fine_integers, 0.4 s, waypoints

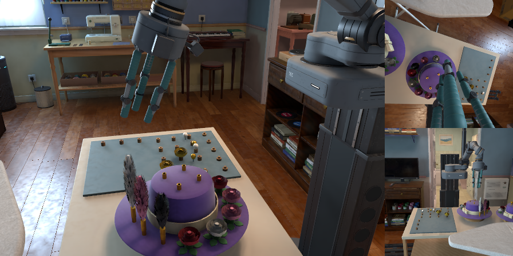R 628 179 1091, 32 -10 -94, 80 -50 33, 43. Camera 652 831 1336, -20 -89 -41, -98 22 0
62828,17899,109149,24950,14117,3401,4264

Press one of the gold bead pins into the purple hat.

57737,10143,105597,27372,14638,4132,2766
